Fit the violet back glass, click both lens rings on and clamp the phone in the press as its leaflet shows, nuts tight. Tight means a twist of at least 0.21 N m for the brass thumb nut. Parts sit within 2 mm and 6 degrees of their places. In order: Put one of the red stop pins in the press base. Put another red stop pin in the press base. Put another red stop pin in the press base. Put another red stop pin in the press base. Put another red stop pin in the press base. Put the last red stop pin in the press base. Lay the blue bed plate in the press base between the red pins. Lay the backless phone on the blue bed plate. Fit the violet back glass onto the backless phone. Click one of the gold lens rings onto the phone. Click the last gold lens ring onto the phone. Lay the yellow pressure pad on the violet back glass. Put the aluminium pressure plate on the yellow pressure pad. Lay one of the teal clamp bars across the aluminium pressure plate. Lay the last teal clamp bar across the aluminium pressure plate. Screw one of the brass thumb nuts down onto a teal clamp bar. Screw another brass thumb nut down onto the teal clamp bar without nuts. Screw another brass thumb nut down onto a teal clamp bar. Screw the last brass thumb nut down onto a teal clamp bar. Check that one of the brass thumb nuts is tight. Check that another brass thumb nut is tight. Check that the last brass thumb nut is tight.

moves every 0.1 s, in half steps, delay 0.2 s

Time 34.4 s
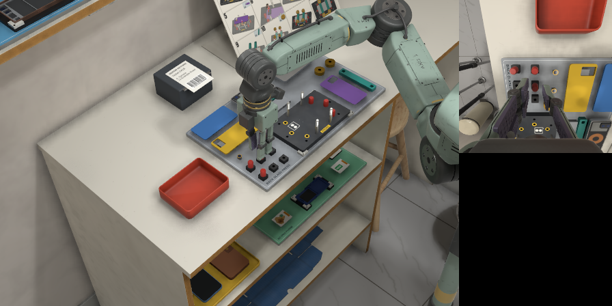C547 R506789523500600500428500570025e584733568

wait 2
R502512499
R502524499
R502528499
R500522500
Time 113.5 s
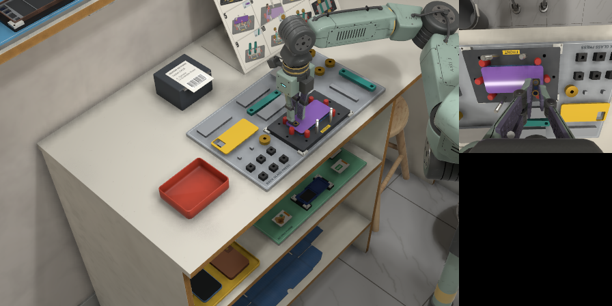C547 R530789550500600500428500431011e615743575

hold
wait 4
R500502500
R500506500
R500510500
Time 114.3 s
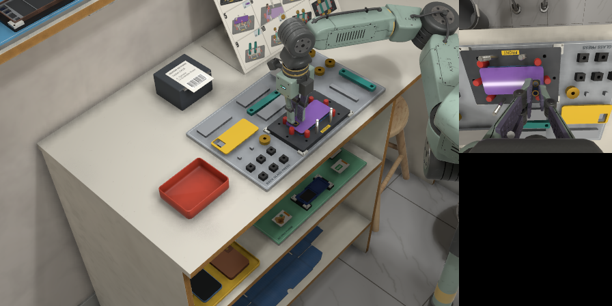C547 R529789550500600500428500431011e615743575

R500512500
R500512500
R500508500
hold
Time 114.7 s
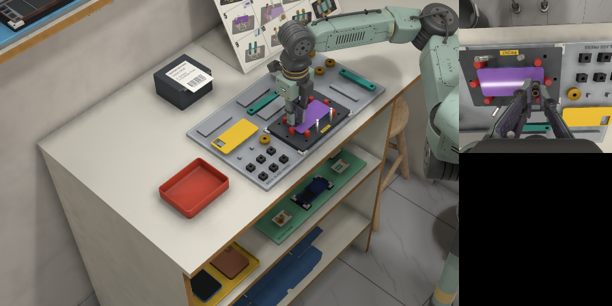C547 R529792550500600500428500431011e615745576

hold
hold
R500500500500500500504
hold
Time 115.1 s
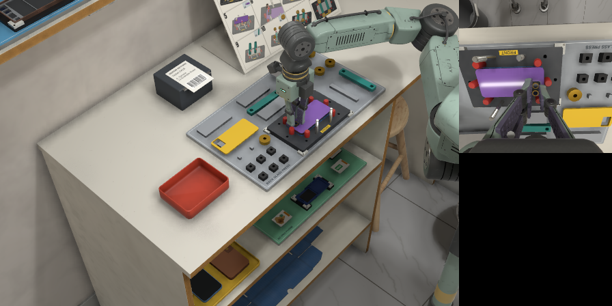C547 R529792550500600500428500431011e615745576

R500498500
R500496500
R500492500
hold
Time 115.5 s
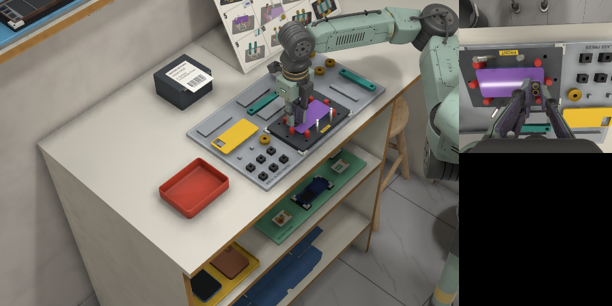C547 R530791550500600500428500431015e615745576

R500498500500500500485
hold
R500502500
hold
R500502500
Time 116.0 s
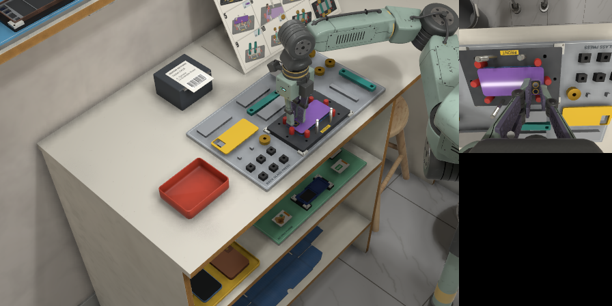C547 R530791550500600500428500431015e615745576

R500504500
R500508500
R500510500
R500510500
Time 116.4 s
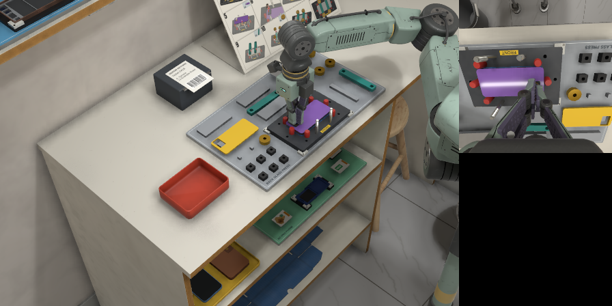C547 R530792550500600500428500431000e615745576

R500514500
R500516500
hold
hold
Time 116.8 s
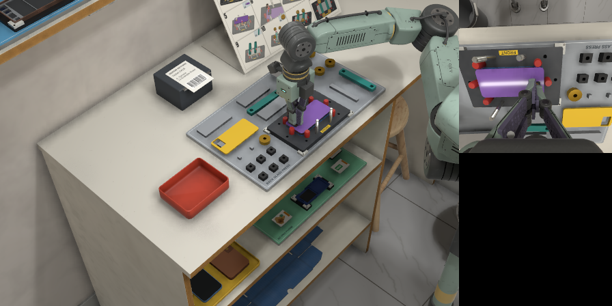C547 R530792550499600500428500431000e615746576

hold
R500498500
R496482500500506500540e496480495
R472476495500532500540e473468494
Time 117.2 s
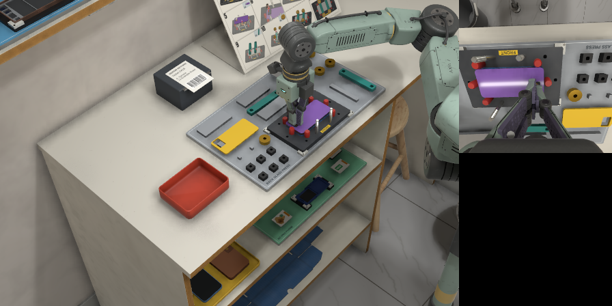C547 R530792550500600500428500431000e615746576

R446478491500562500540e447464493
R427490489500582500540e430464490
R423498488500588500540e426466487
R419498486500592500540e425468483
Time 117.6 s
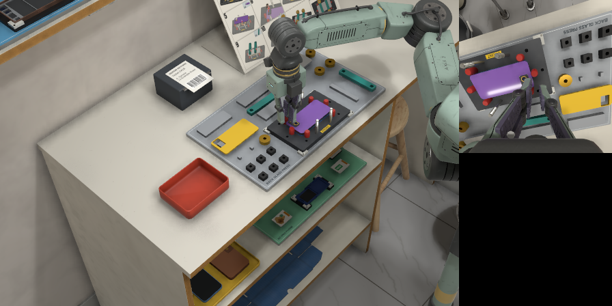C547 R520788549500600500407500462022e606739574

R422500487503590501539e428470480
R420500487503594501500e426474476
R422502487501592502500e428480475
R429510488501582502500
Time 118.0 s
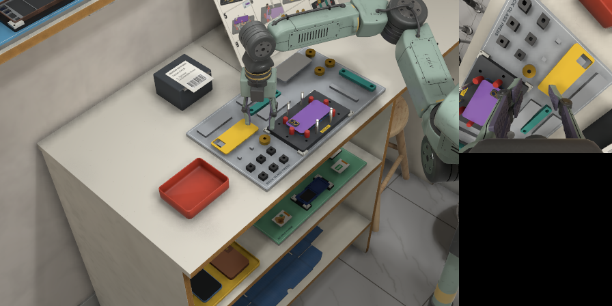C547 R503788546501600500404501528058e590732570

R441522491501568502500e446526491
R465526496501540502500e468536501
R487524499e489526505
R500512500
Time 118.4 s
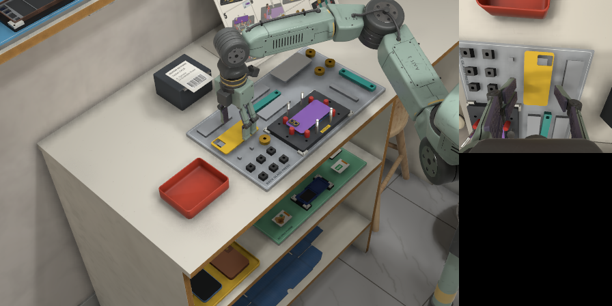C547 R491792544501600500428501569070e578735567

hold
hold
hold
hold
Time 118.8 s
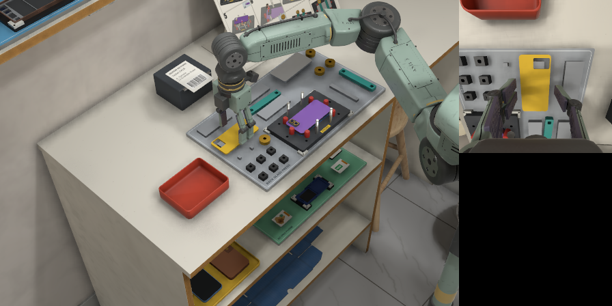C547 R491793544500600500428500570070e578736567

R499510498
R501520497
R501520497
R500514500
hold
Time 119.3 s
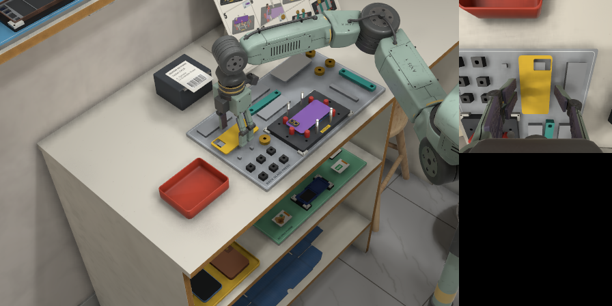C547 R491796544500600500428500570070e578738568

hold
hold
R500500500500500500483
hold
hold
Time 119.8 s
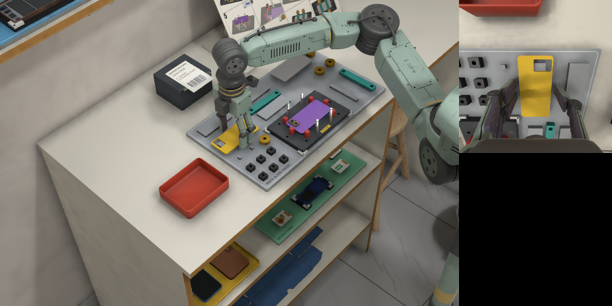C547 R491797544500600500428500570070e578738568

hold
hold
hold
hold
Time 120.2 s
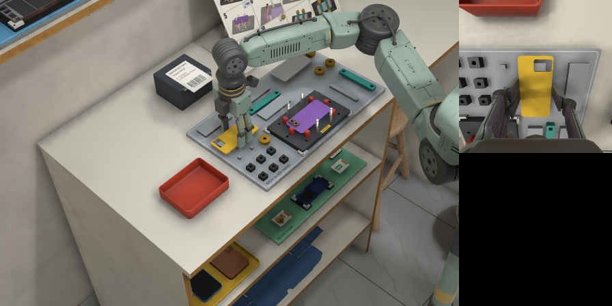C547 R491797544500600500428500570058e578738568

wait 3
R500492500
R503482501
R510460502e509476496
R520442506e523466497
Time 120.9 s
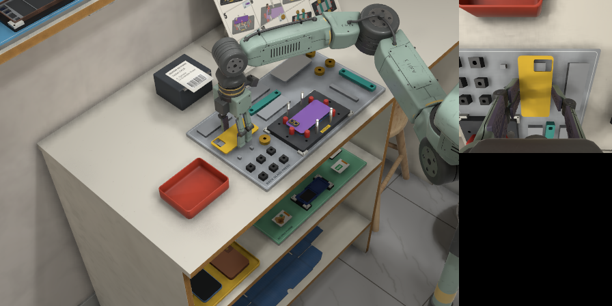C547 R491795544500600500428500570057e578738568

R547432512
R574438519
R594454524
R606472527e605486515
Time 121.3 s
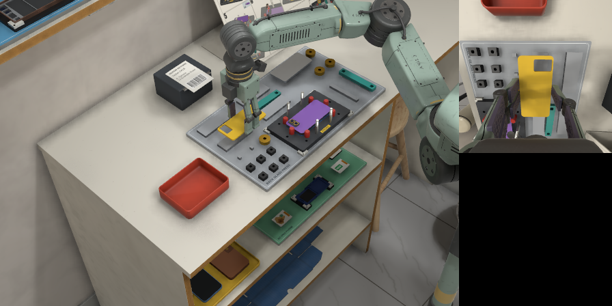C547 R500783546499600500428499570057e588731569

R611490527e610492510
R613500528e612502507
R609512528e608514502
R599522526e600522499
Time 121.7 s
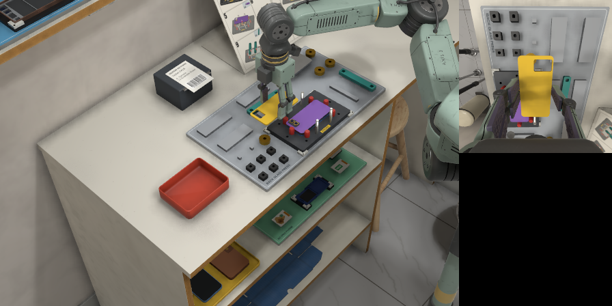C547 R523779552499600500428499570057e611730571

R576538519e579530500
R549548511e551528501
R522544505e523522503
R507528501e508514503
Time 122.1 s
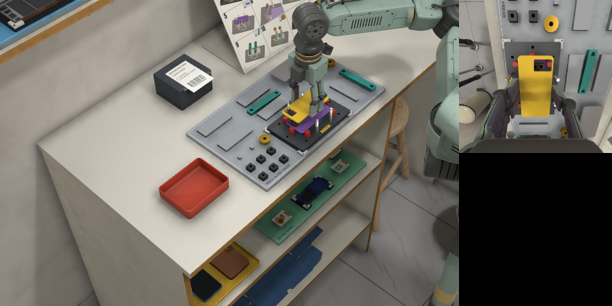C547 R539786556500600500428500570057e628735571

R501514502e503504501
R500504500e500500500
hold
hold
